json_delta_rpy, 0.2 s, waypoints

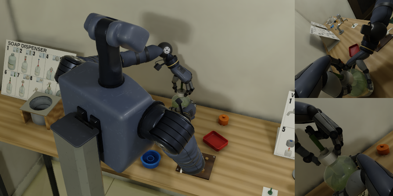R 605 143 944, 31 85 -42, 94 -34 0, 87, tips 15 -3 124, 21 103 125, 4 96 126, -13 98 122, -27 93 108. L 602 136 1034, 0 1 -100, -21 98 1, 37, tips 16 -20 124, 23 -71 125, 6 -72 125, -10 -41 58, -22 -41 52. Base. Camera -577 -716 2201, 57 52 -64, 67 -74 -1

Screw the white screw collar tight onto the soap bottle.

{"right": {"position": {"x": -0.4, "y": -0.1, "z": -0.4}, "rotation": {"roll": -0.2, "pitch": 0.1, "yaw": 0.1}, "grip": 0.75, "thumb": {"thumb_x": 1.6, "thumb_y": 33.8, "thumb_z": -0.8}, "index": {"index_x": 0.0, "index_y": -13.5, "index_z": 3.2}, "middle": {"middle_x": 0.1, "middle_y": -11.8, "middle_z": -0.9}, "ring": {"ring_x": 0.2, "ring_y": -3.6, "ring_z": 0.4}, "little": {"little_x": -0.4, "little_y": 1.8, "little_z": -0.9}}, "left": {"position": {"x": 0.6, "y": -2.2, "z": -0.2}, "rotation": {"roll": -0.5, "pitch": 0.0, "yaw": -26.0}, "grip": 0.23, "thumb": {"thumb_x": -1.0, "thumb_y": -17.0, "thumb_z": -4.0}, "index": {"index_x": -0.8, "index_y": 6.8, "index_z": -1.3}, "middle": {"middle_x": -0.1, "middle_y": 6.9, "middle_z": -1.9}, "ring": {"ring_x": -0.3, "ring_y": -0.3, "ring_z": -0.3}, "little": {"little_x": 0.3, "little_y": -0.1, "little_z": -0.4}}, "base": {"forward": 0.2, "left": 0.0, "turn_left": 0.0}}
